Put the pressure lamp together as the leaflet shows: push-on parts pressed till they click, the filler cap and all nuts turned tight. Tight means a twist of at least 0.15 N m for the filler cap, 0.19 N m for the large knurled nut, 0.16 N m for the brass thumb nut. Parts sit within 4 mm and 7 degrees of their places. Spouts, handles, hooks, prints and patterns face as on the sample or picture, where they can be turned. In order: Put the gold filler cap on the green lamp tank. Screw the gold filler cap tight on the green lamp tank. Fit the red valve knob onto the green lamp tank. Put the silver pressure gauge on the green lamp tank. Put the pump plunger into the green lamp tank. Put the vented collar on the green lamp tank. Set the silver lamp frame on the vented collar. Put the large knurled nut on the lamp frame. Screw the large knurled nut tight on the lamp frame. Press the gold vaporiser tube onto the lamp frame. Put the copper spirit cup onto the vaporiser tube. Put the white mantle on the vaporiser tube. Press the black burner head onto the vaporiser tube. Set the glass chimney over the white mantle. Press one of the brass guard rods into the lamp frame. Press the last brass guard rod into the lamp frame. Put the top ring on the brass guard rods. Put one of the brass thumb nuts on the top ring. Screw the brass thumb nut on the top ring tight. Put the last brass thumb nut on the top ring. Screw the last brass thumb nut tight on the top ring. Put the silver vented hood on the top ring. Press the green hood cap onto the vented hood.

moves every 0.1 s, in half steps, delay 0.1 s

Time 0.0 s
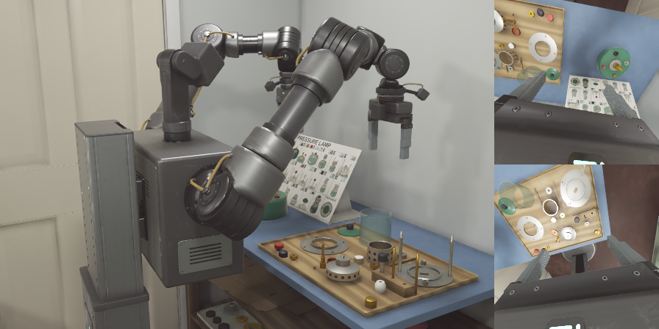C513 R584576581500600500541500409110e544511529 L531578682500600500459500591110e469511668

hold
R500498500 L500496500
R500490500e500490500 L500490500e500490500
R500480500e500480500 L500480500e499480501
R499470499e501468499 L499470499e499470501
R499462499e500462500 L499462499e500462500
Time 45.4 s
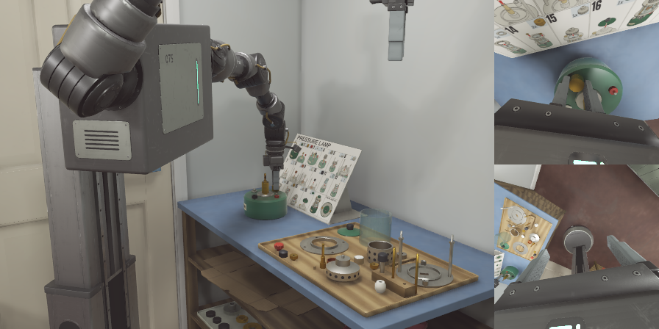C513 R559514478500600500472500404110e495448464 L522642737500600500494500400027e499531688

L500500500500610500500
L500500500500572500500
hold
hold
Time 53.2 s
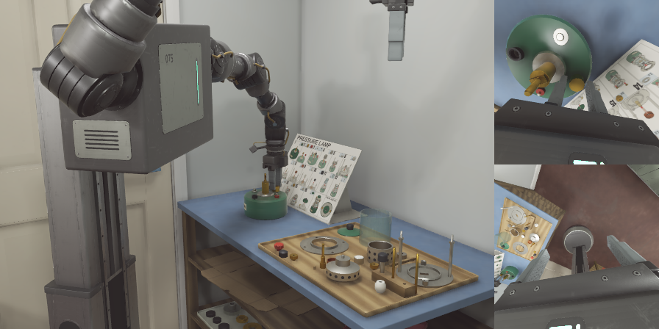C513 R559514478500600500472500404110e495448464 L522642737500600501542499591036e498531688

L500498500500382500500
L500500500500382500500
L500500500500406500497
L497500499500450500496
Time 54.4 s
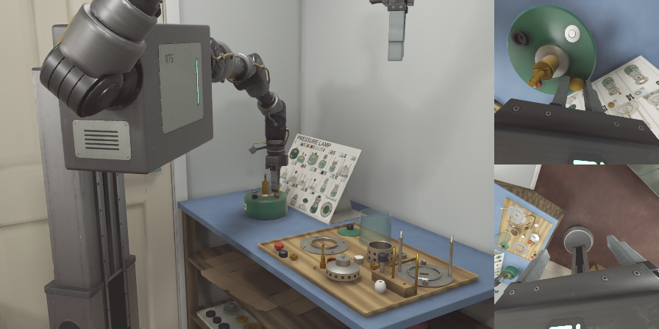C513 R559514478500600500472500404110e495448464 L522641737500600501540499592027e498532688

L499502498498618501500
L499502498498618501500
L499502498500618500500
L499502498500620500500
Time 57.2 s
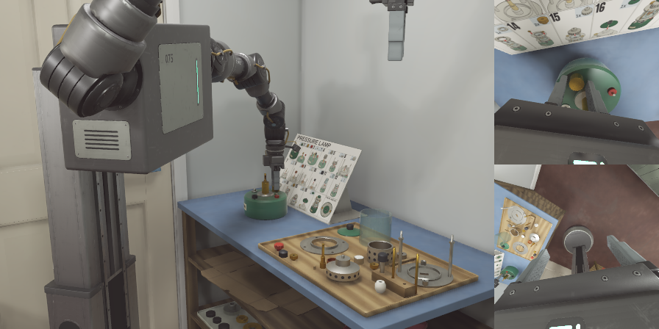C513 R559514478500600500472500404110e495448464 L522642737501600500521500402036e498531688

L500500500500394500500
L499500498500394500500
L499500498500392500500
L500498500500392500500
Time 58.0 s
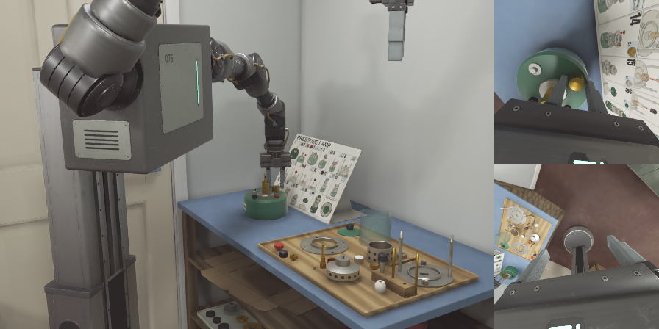C513 R559514478500600500472500404110e495448464 L522642737500600500599499515033e498531689

L500500500500528500500
L500500500500568500497
L500500500500588500500
L499500498500592500500
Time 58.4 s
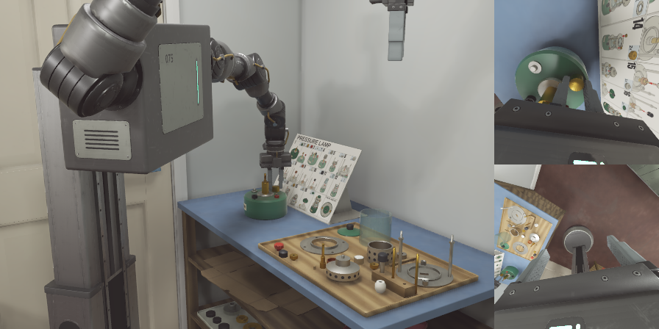C513 R559514478500600500472500404110e495448464 L522642737500600500600500504027e498532689

L499500498500592500500
L499500498500592500500
L499500498500592500497
L497500499500586500500
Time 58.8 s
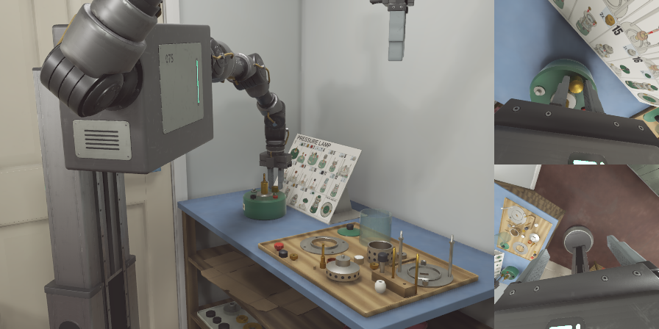C513 R559514478500600500472500404110e495448464 L522642737501600500582499443028e498532688

L498500501500556500509
L499500503500524500500
hold
hold
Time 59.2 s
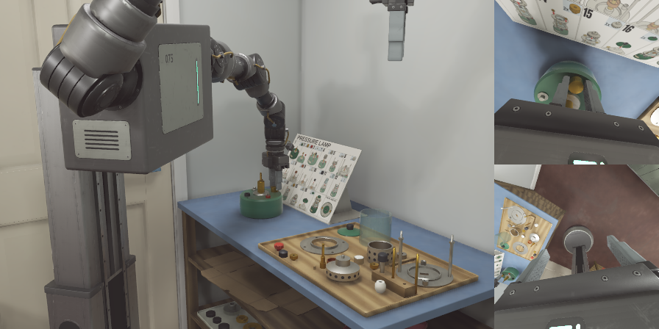C513 R559514478500600500472500404110e495448464 L522642737500600499553499415028e498532688

hold
hold
L498500501502500499510
L500500500502500499508
hold
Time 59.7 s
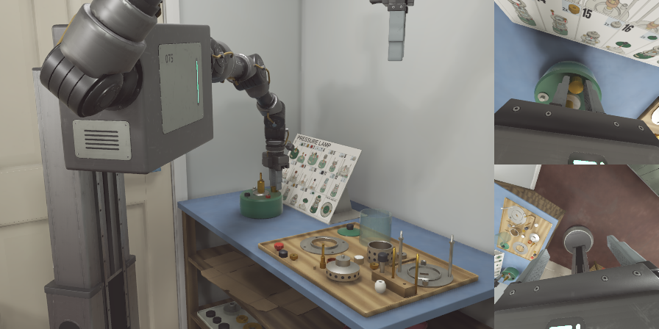C513 R559514478500600500472500404110e495448464 L522642737501600500553499415028e498532688

L500500500
L498500497
L496498493
L493498493500478500500
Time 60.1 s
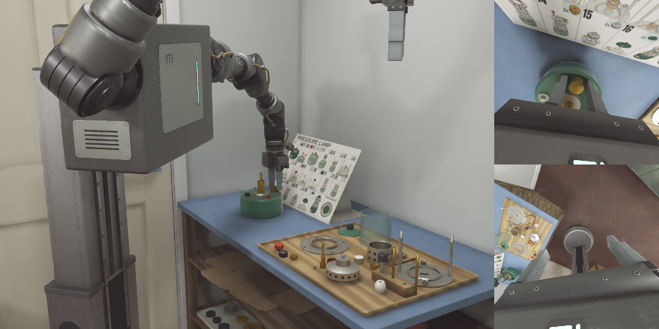C513 R559514478500600500472500404110e495448464 L522642737501600500553500415036e498531689

L495498496500442500500
L499498498500414500500
L500498500498404501500
L500498500498420501497
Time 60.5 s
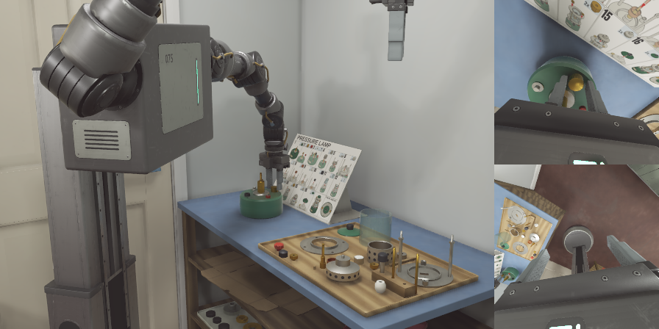C513 R559514478500600500472500404110e495448464 L521642736501600500578500437036e497530689

L500500500500456500500
hold
L499498498500498500497
L499500498
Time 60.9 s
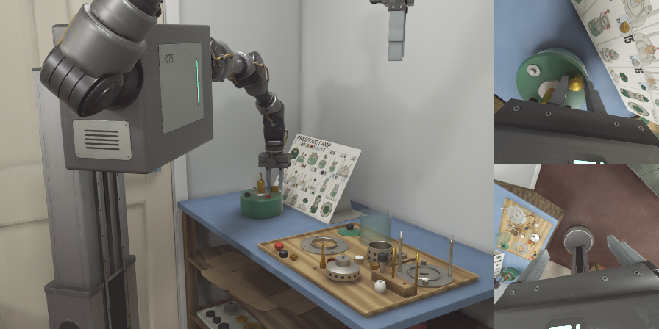C513 R559514478500600500472500404110e495448464 L521642736501600500595499470033e497530689

L500506500500502500497
L500508500500516500500
L500508500500534500497
L500508500500538500500
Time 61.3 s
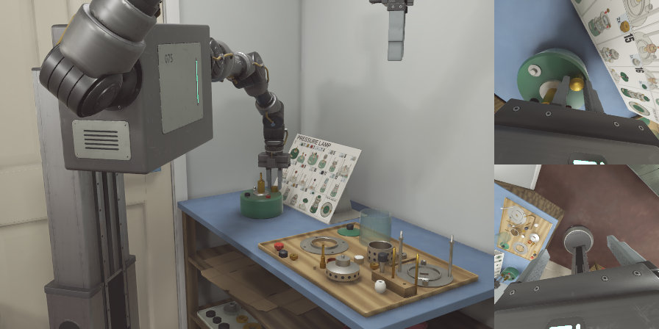C513 R559514478500600500472500404110e495448464 L521642736501600500594500467027e497531689

L500508500500524500500
hold
hold
L500504500501502502490
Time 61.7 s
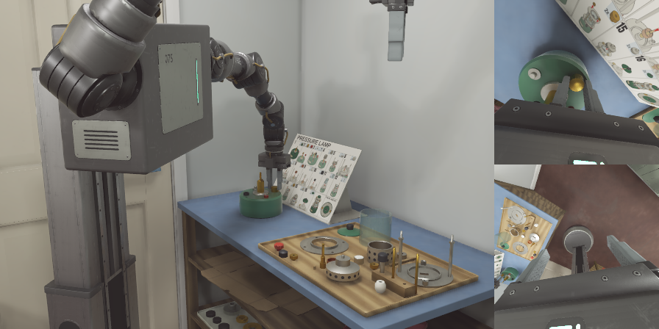C513 R559514478500600500472500404110e495448464 L521642736501600500588499452027e497531689

L500500500501502502510
hold
hold
hold
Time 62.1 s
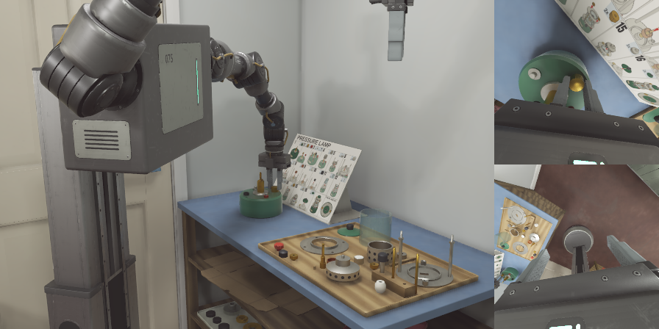C513 R559514478500600500472500404110e495448464 L521642736501600500588499452031e497530689

L499496498
L499480498
L500458500
L499434498
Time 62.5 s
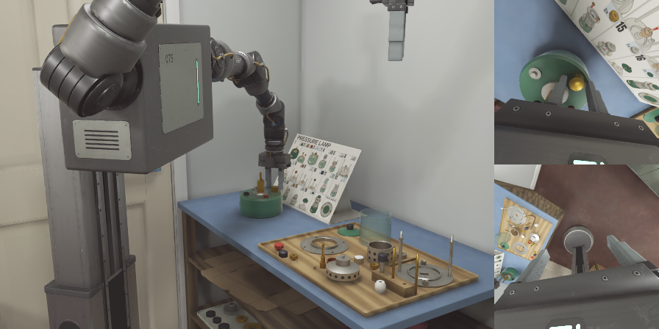C513 R559514478500600500472500404110e495448464 L521641736500600500587500452037e497529689

L499424491500500500503e482426509
L498438471
L498468443
L496500413
